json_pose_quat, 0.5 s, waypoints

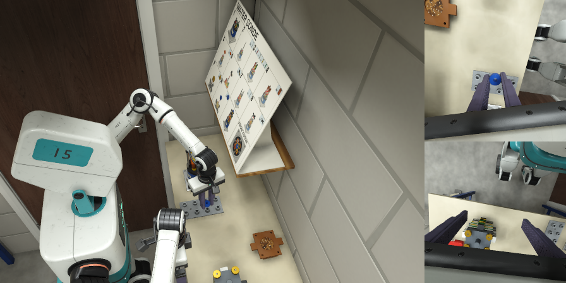R 295 -195 262, 0 0 -100, 0 100 0, 128. L 451 73 148, 0 0 -100, -96 -27 0, 25. Base. Camera 280 -642 1254, 18 67 -72, 97 -25 1
{"right": {"position": [0.295, -0.195, 0.262], "rotation": [0.000, 0.000, -1.000, -0.001], "gripper": 0.128}, "left": {"position": [0.451, 0.073, 0.148], "rotation": [0.001, 0.796, -0.605, 0.001], "gripper": 0.025}, "base": [0.000, 0.000, 0.000]}

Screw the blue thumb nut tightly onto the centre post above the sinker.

{"left": {"position": [0.457, 0.145, 0.202], "rotation": [0.001, 0.956, -0.293, -0.001], "gripper": 0.000}}
